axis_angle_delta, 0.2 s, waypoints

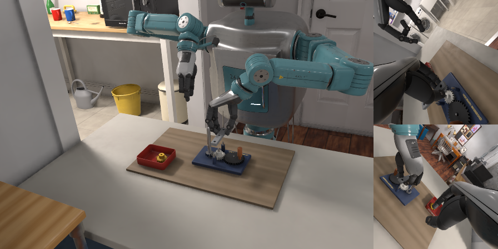R 526 -20 181, 1 0 -100, 95 30 1, 12, tips 15 28 124, 15 66 126, 7 43 74. L 565 121 106, 17 3 -99, -14 99 1, 13, tips 15 -31 124, 20 -58 126, 4 -59 125. Base. Camera 1330 564 614, -70 -53 -48, -57 82 -7

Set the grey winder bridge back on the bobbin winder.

right position: -0.3 -0.7 0.0; rotation: -0.59 0.54 -0.60 0.6; gripper: 1.2; thumb: 0.0 0.0 0.0; index: 0.0 -0.1 0.0; middle: 0.0 0.0 -0.1
left position: -0.1 -0.3 -3.0; rotation: -0.84 -0.54 -0.05 0.7; gripper: 0.0; thumb: 0.2 -1.8 -0.6; index: 0.0 1.2 -0.5; middle: 0.0 0.6 -0.3
base: 0.0 0.0 0.0
